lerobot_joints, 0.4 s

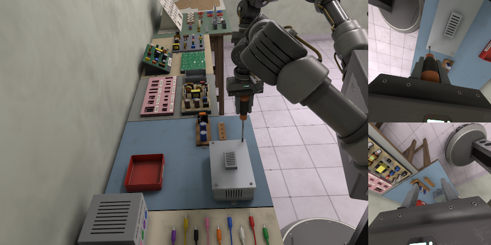R joints -33 125 40 100 -69 43 49, 478 -412 232, 4 34 -94, -99 12 0, 55. L joints 128 -9 -103 90 -70 38 119, 439 -69 218, 0 0 -100, 95 31 0, 29. Torso joints 626. Camera 372 720 782, 27 -74 -61, -96 -27 -10
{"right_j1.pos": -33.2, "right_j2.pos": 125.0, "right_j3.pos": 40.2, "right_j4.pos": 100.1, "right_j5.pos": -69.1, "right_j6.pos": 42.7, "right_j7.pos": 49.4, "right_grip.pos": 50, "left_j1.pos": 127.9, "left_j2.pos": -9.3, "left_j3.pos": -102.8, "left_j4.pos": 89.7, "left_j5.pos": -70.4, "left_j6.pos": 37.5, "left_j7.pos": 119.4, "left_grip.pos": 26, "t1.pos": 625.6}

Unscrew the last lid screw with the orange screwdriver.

{"right_j1.pos": -33.3, "right_j2.pos": 125.0, "right_j3.pos": 40.2, "right_j4.pos": 100.0, "right_j5.pos": -69.1, "right_j6.pos": 42.7, "right_j7.pos": 49.4, "right_grip.pos": 50, "left_j1.pos": 130.2, "left_j2.pos": -7.2, "left_j3.pos": -102.9, "left_j4.pos": 91.9, "left_j5.pos": -69.6, "left_j6.pos": 39.3, "left_j7.pos": 109.0, "left_grip.pos": 0, "t1.pos": 625.7}
